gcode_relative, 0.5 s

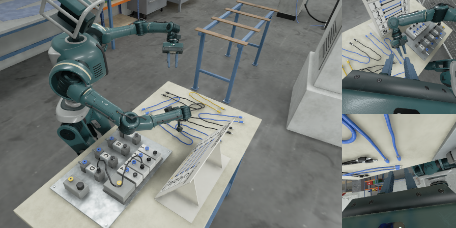R 456 -83 71, -57 52 -64, -67 -74 -1, 28. L 506 56 325, 3 -73 -68, -100 -5 1, 29. Base. Camera 452 -1152 1038, 4 75 -66, 100 0 6

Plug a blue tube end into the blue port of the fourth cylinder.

T1 G91 G1 X-1.4 Y2.7 Z-9.8
T2 G91 G1 X0.4 Y0.4 Z-0.1
